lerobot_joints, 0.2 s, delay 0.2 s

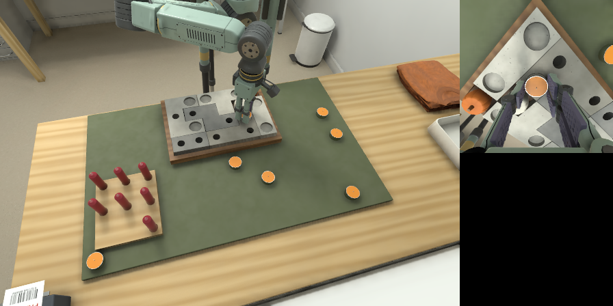R joints 62 108 -72 130 -65 92 9, 564 41 81, 1 -1 -100, 88 -48 1, 36. Torso joints 619. Base. Camera 1104 -6 701, -53 0 -85, -4 100 3
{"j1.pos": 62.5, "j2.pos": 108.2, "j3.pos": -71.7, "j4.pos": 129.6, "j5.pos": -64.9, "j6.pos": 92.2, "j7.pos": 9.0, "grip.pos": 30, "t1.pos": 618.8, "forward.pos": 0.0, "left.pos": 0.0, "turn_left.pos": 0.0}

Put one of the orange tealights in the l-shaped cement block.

{"j1.pos": 62.5, "j2.pos": 107.9, "j3.pos": -72.3, "j4.pos": 130.0, "j5.pos": -65.5, "j6.pos": 91.8, "j7.pos": 9.1, "grip.pos": 27, "t1.pos": 618.8, "forward.pos": 0.0, "left.pos": 0.0, "turn_left.pos": 0.0}
